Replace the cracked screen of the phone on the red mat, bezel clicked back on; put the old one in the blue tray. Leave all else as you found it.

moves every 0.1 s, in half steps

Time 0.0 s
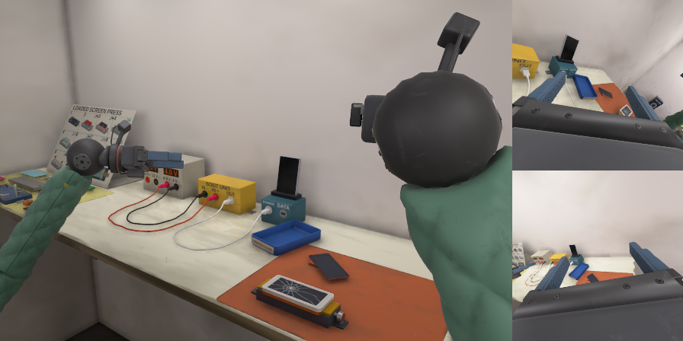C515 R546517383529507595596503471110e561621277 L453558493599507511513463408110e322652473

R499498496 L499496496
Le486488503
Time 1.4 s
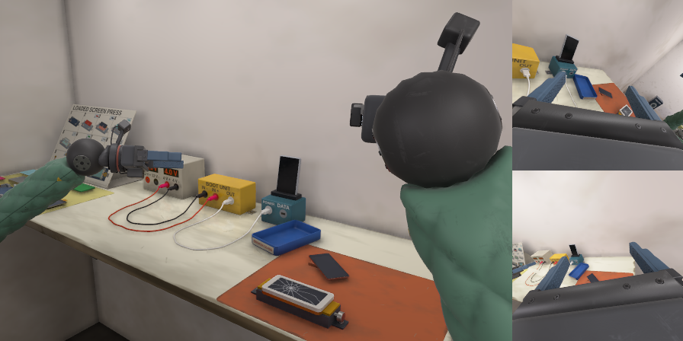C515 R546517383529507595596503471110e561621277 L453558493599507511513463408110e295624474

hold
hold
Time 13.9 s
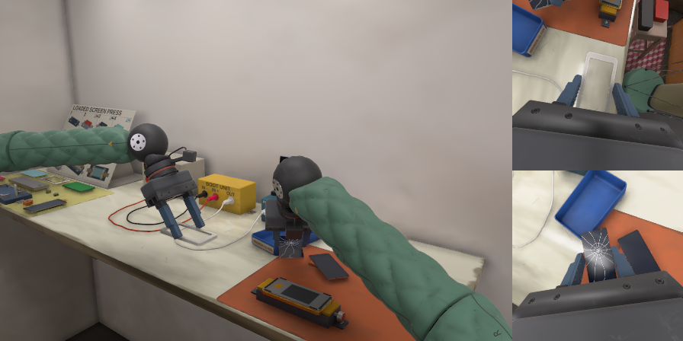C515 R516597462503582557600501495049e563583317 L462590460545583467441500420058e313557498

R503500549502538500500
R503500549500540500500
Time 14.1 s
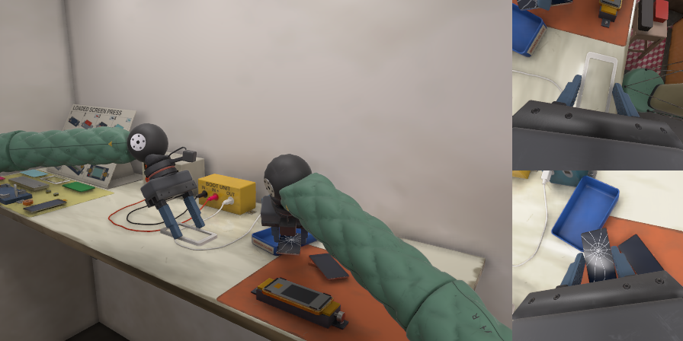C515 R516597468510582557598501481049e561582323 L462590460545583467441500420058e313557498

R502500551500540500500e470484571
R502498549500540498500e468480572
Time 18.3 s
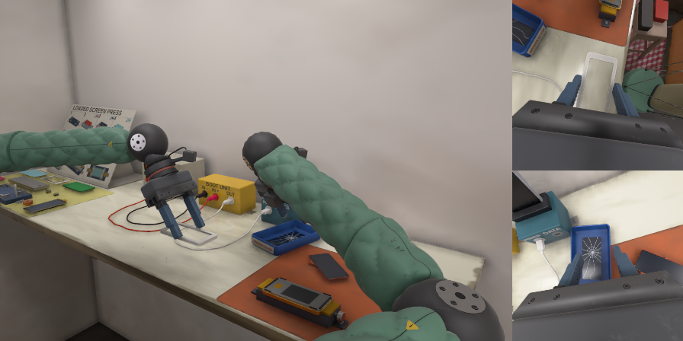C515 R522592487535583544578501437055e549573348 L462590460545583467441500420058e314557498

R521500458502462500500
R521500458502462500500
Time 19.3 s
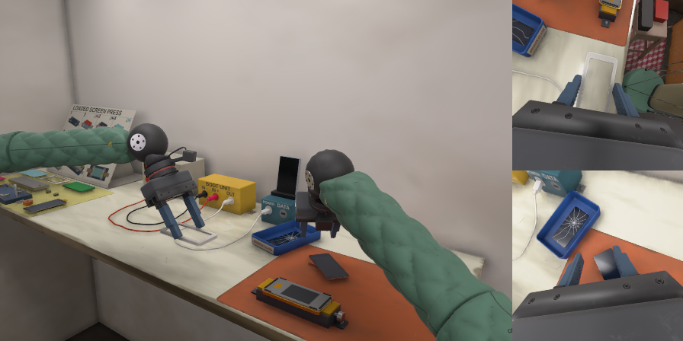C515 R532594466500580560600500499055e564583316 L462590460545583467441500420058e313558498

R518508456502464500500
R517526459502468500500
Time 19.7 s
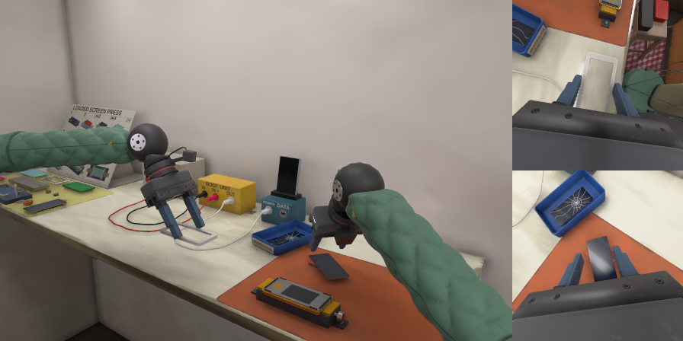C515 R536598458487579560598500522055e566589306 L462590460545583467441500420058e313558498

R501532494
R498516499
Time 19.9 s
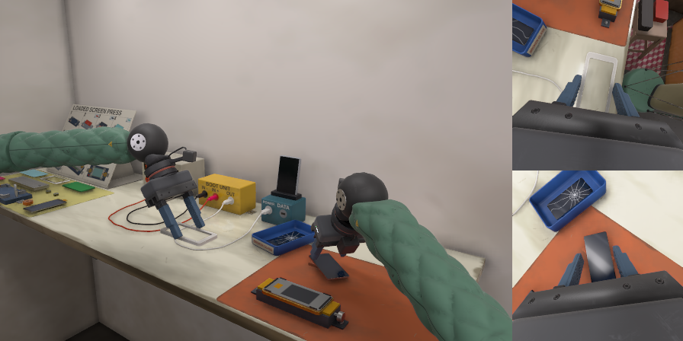C515 R536602458486579559597500523055e566592306 L462590460545583467441500420058e313558498

R500504498
hold
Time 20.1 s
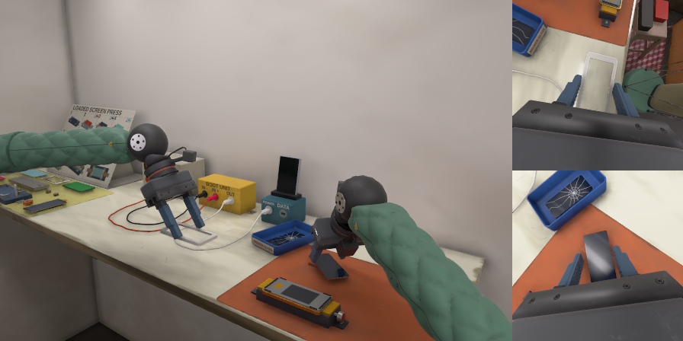C515 R536603458486580559597500523055e566592306 L462590460545583467441500420058e313558498

R500498498
hold
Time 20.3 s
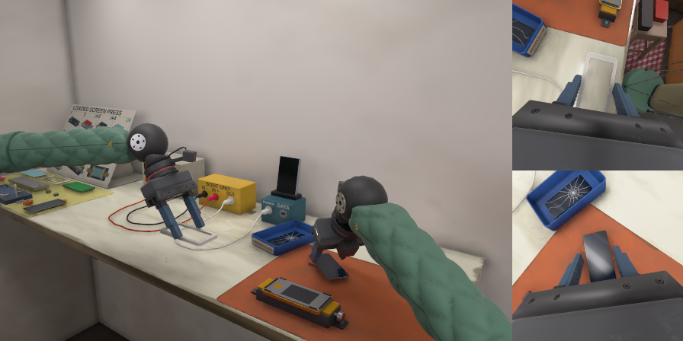C515 R536603458486580559597500523055e566592305 L462590460545583467441500420058e313558498

hold
hold
R499502496
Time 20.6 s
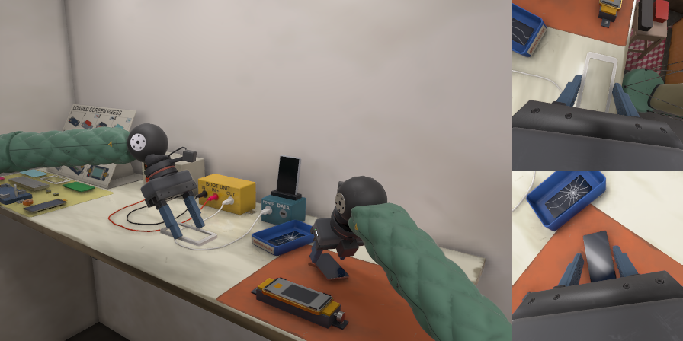C515 R536603458486580559597500523055e566592306 L462590460545583467441500420058e313558498

R499508496500498500500
R500512498
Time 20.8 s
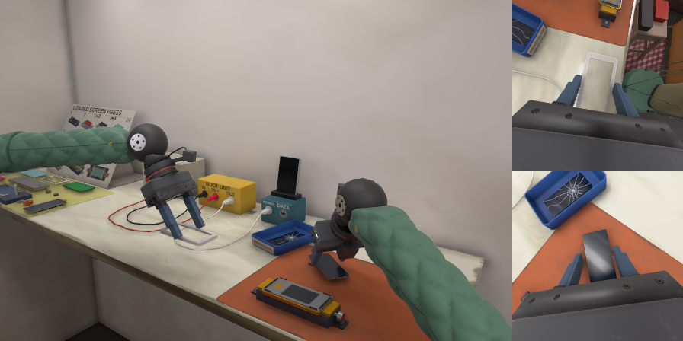C515 R536605458486580559597500524055e566593305 L462590460545583467441500420058e313558498

R500510498
hold
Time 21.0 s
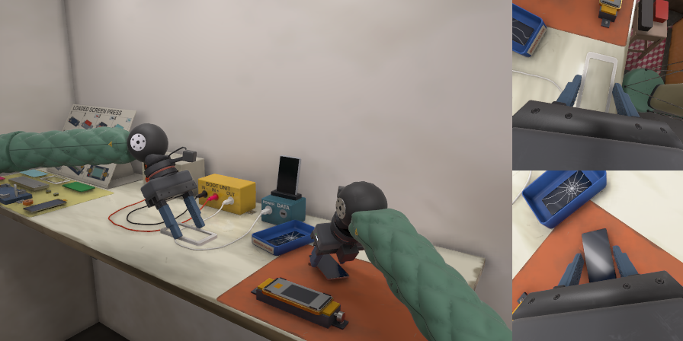C515 R536606458486580559597500524055e565594305 L462590460545583467441500420058e313558498

hold
R500496498
hold
R500498498500500500488
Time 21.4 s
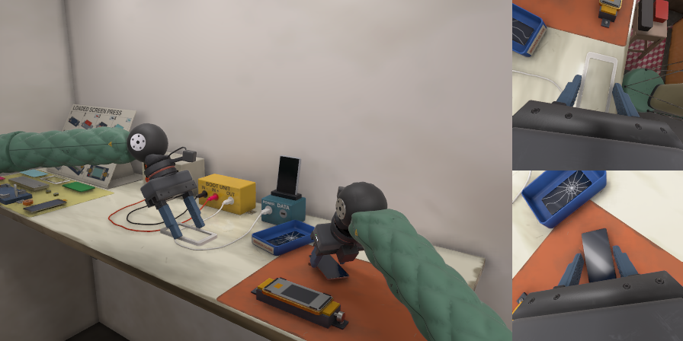C515 R536606458486580559597500524055e565594305 L462590460545583467441500420058e313558498

hold
hold
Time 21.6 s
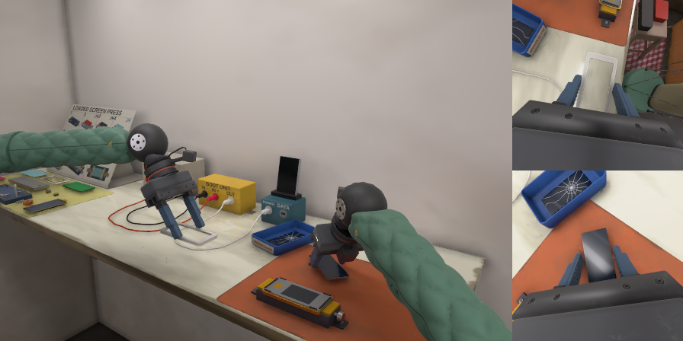C515 R536606458486580559597500524055e565594305 L462590460545583467441500420058e313558498

hold
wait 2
R499492496500500500491
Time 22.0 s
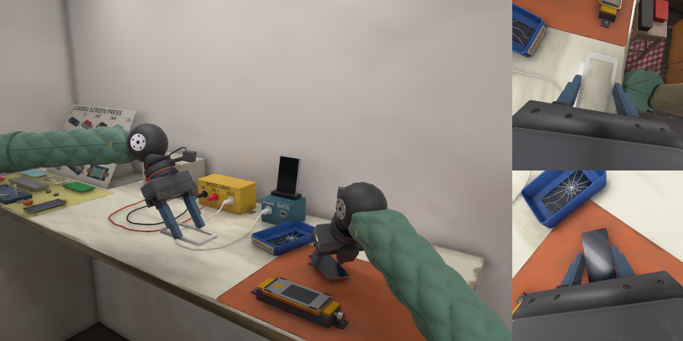C515 R536606458486580559597500524049e565594305 L462590460545583467441500420058e313558498

R499476496
R497456495502498500500
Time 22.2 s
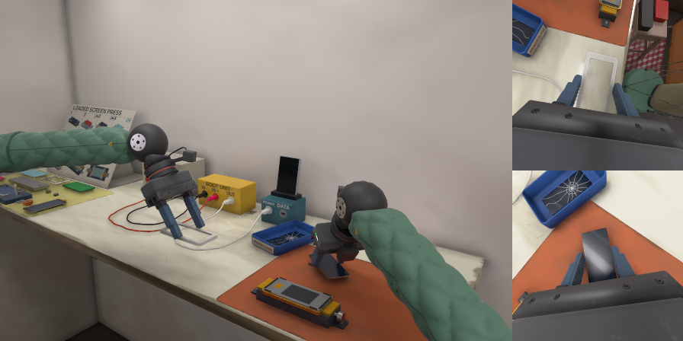C515 R536605458486580559597500524049e566593305 L462590460545583467441500420058e313558498

R489436482502492500500
R479432464500482500500
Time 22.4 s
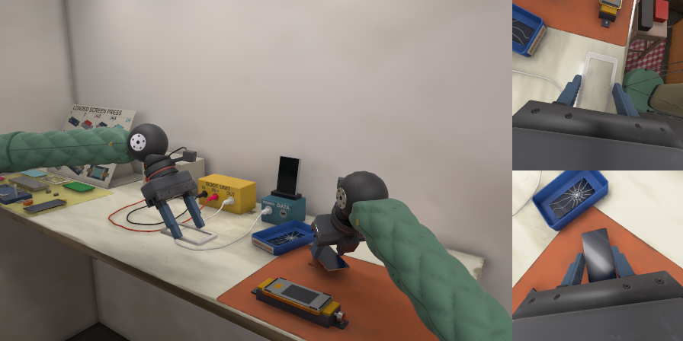C515 R535599457485579559597500526049e566590305 L462590460545583467441500420058e313558498

R468452446500472500500
R461480433500464502500
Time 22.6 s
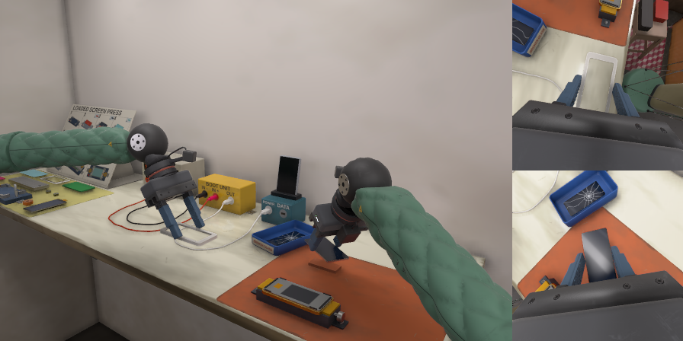C515 R532593452479580557594499535049e567589303 L462590460545583467441500420058e313558498

R459500425500460502500
R457500424500458500500
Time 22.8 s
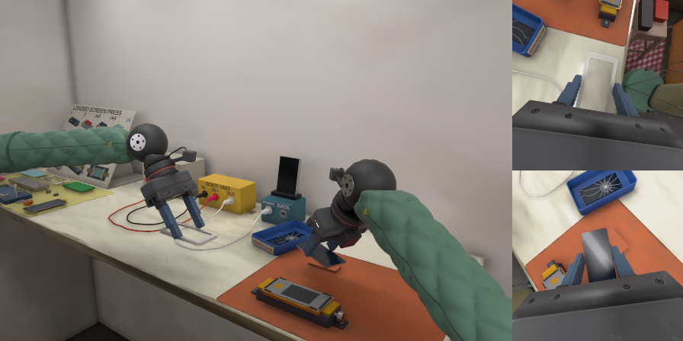C515 R528593445471579554588500547049e568591298 L462590460545583467441500420058e313558498

R457502424500460500500
R455502426498460500500
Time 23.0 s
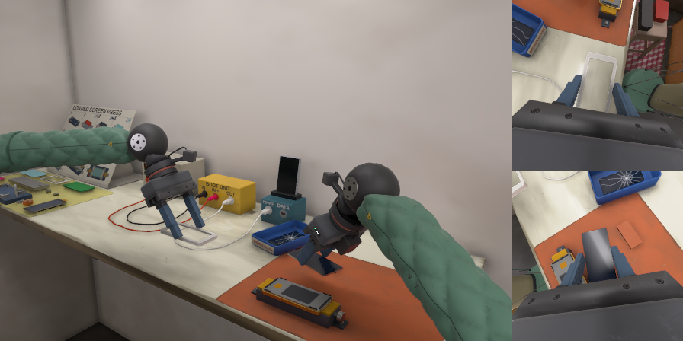C515 R524594437465579550581499559049e568593294 L462590460545583467441500420058e313558498

R457500426498460500500
R460500429500462500500
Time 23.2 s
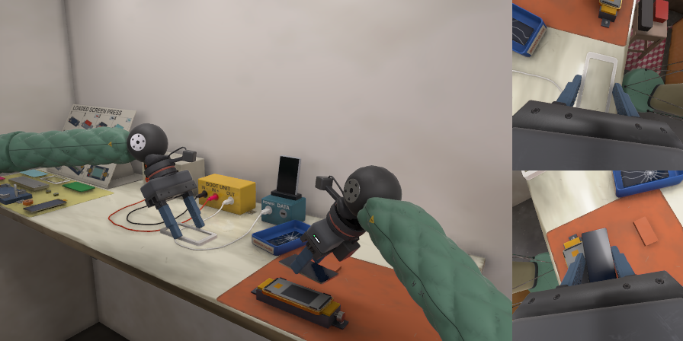C515 R519594430458580544572500570049e568594291 L462590460545583467441500420058e313558498

R469502442500470500500
R480500460500480500500
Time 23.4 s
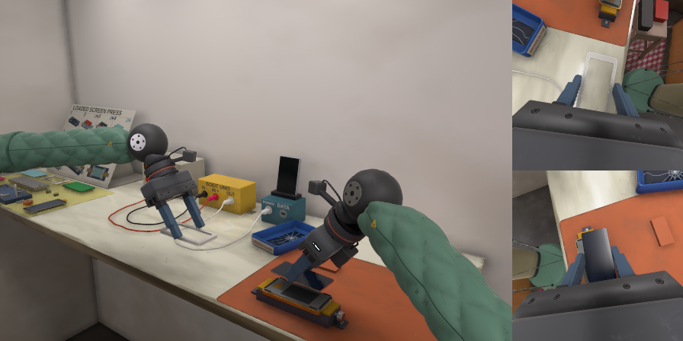C515 R516594424454580539564499577049e568596288 L462590460545583467441500420058e313558498

R487498479498488500500
R493498489
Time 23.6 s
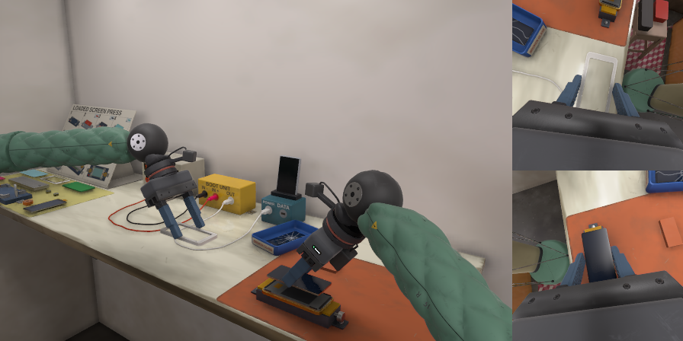C515 R515594422452580537560500580049e568596287 L462590460545583467441500420058e313558498

hold
hold
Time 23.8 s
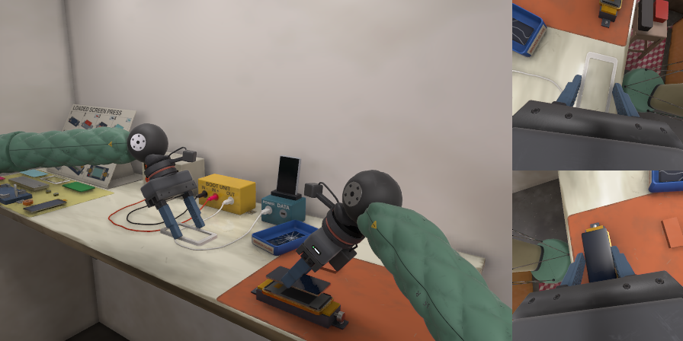C515 R514595421451580536559500580049e568596287 L462590460545583467441500420058e313558498

hold
hold
R499498496
hold
hold
R500498498
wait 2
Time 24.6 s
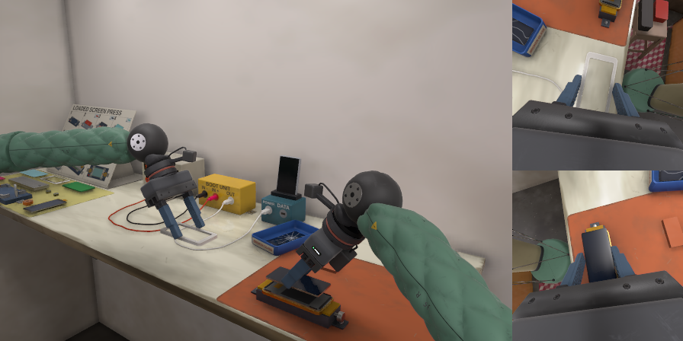C515 R514595421452580536559500580049e568596287 L462590460545583467441500420058e313558498

R498504499499500504500
R497512497498500507500
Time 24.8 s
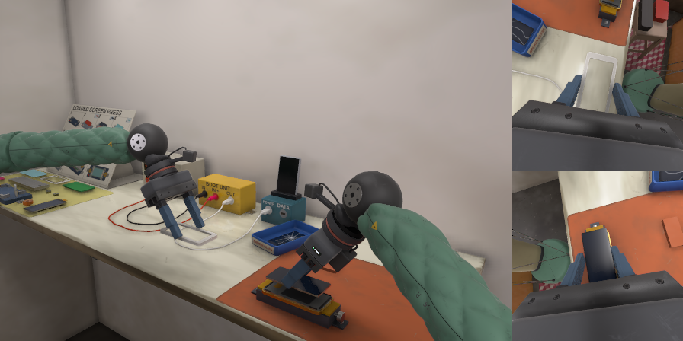C515 R514595421451580536559501580049e568597287 L462590460545583467441500420058e313558498

R497518497496500507500e495514505
R497518497496500507500e495512505
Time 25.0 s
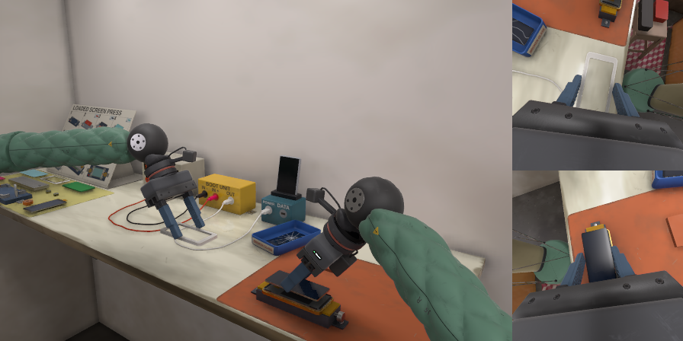C515 R514597421449579534559504580049e568598287 L462590460545583467441500420058e313558498

R498514499
R500510498
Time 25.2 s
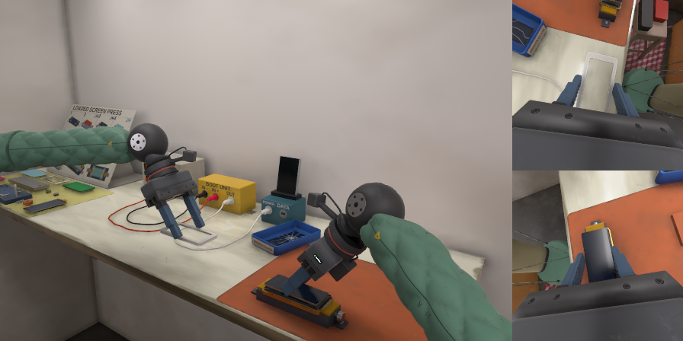C515 R514599421447578533559506580049e567599287 L462590460545583467441500420058e313557498

R503502497500500498500
R503500495497500497500
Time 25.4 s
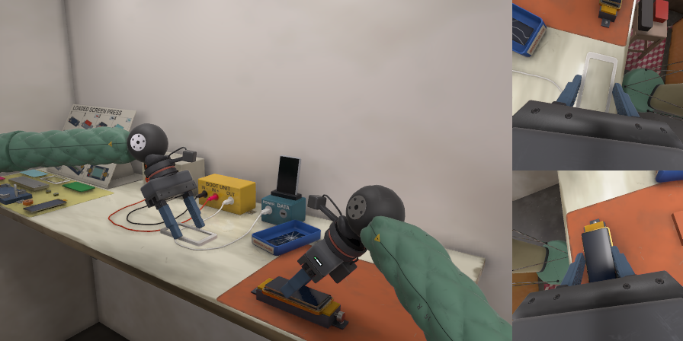C515 R514600421447578533559506580049e567599287 L462590460545583467441500420058e313557498

R503498497
R502498500500500498500
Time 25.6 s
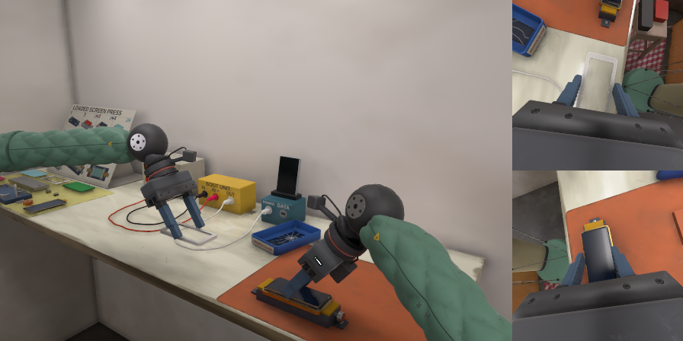C515 R514600421448579532559506580049e568599287 L462590460545583467441500420058e313557498

R502498500505500497500
R499500496511500493500
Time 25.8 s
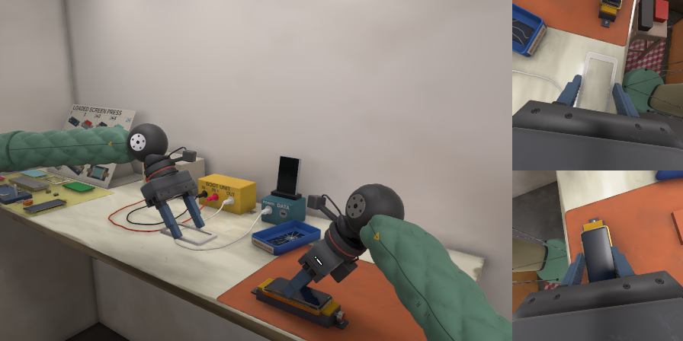C515 R514600421449579533559505581049e568599287 L462590460545583467441500420058e313557498

R499500496509500494500
hold
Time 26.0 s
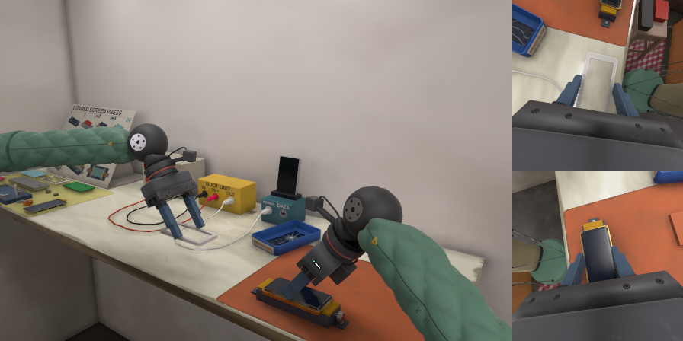C515 R514601421451579536559500581049e568599286 L462590460545583467441500420058e313557498

hold
R500498498500500500510
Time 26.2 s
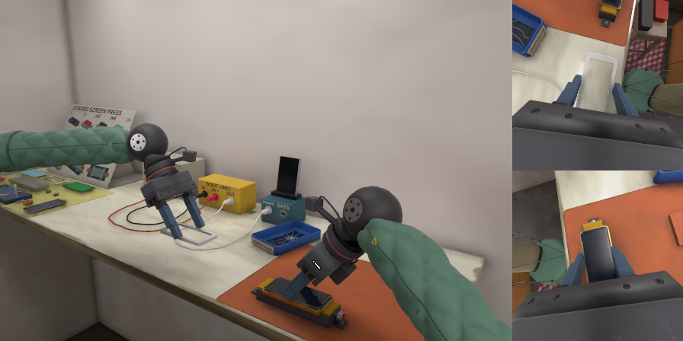C515 R514601421451579536559500581049e568599286 L462590460545583467441500420058e313557498

R500498498500500500509
hold
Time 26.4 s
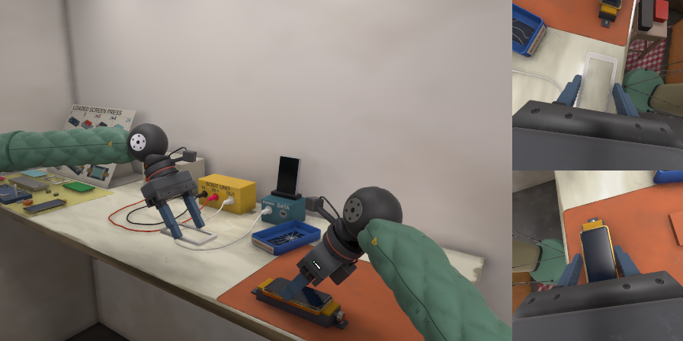C515 R514601421451579536559500581059e568599286 L462590460545583467441500420058e313557498

hold
R499494496 L501496496
R501480496 L513498487
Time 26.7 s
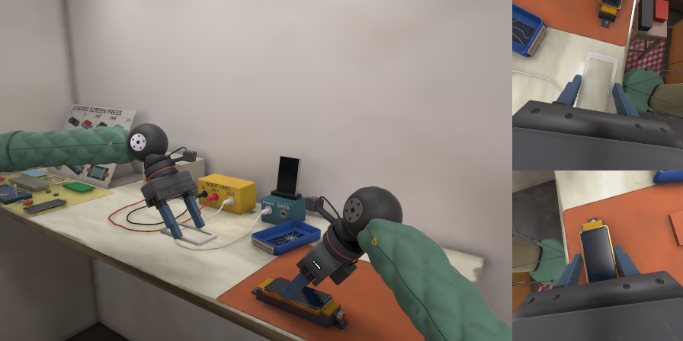C515 R514601421451579536559500581058e568599286 L462590460545583467441500420058e313557498

R506466492 L529498476
R526456479 L552498459
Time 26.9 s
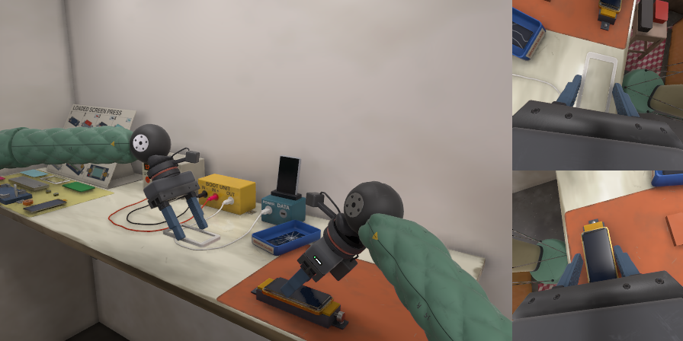C515 R515598421451579536559500581058e568598286 L464590458545583467440500420058e316552499

R546454462 L567500447e588396514
R567458447 L582500437e608388513
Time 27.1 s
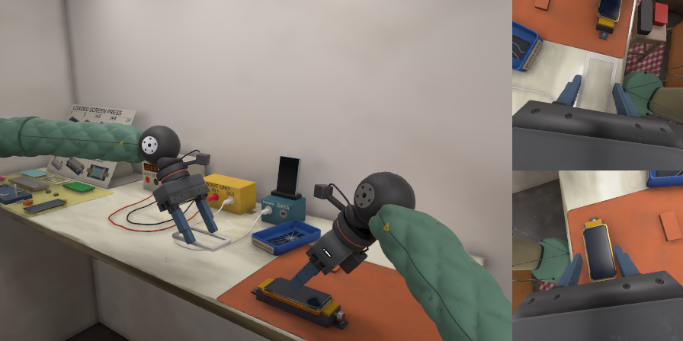C515 R520593418451579536559500581058e569595282 L471590453544583467440500420058e324542500

R573466443 L583500437e615398509
R571470446 L583500437e622404503
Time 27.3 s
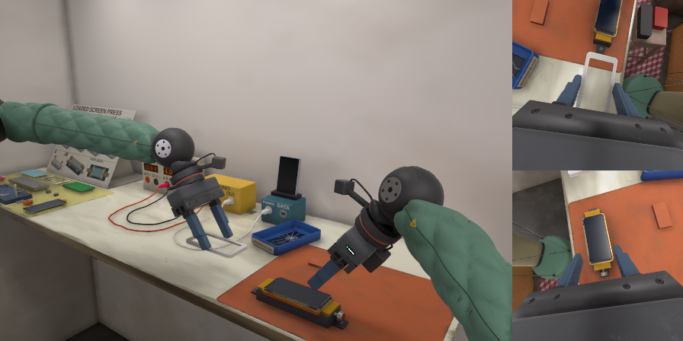C515 R527590412451579536559500581058e569594277 L480590446544583467441500420058e335531501

R560472451 L583502437e627412498
R544478463 L583500437e630422491
